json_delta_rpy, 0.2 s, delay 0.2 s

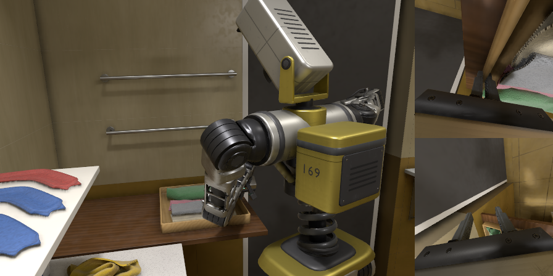R 447 -300 184, 54 -19 -82, -77 27 -57, 50. L 492 -120 32, 51 -19 -84, 34 94 0, 7. Base. Camera -470 558 571, 85 -47 -23, -49 -87 -3

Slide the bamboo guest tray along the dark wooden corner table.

{"left": {"position": {"x": 3.6, "y": 14.5, "z": 1.0}, "grip": 0.00}}
